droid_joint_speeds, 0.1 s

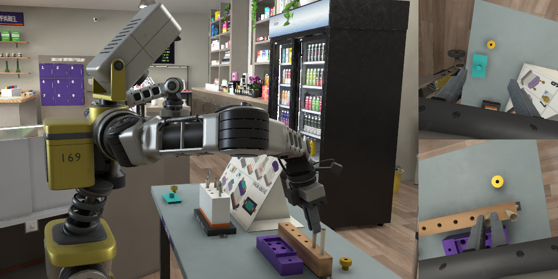R joints 114 63 -124 107 -98 64 -126, 478 -325 106, 29 -5 -96, -16 -99 0, 11. L joints 100 82 -80 114 100 -107 -66, 350 378 222, 0 0 -100, 99 -16 0, 72. Torso joints 423. Base. Camera -147 -1109 479, 39 91 -16, 92 -40 1

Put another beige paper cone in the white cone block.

[0.14, 0.03, 0.09, 0.02, 0.13, 0.19, -0.07, 0.92, 0.00, 0.01, 0.00, 0.00, 0.00, 0.00, 0.00, 0.35, 0.000, 0.000, 0.000, 0.00]
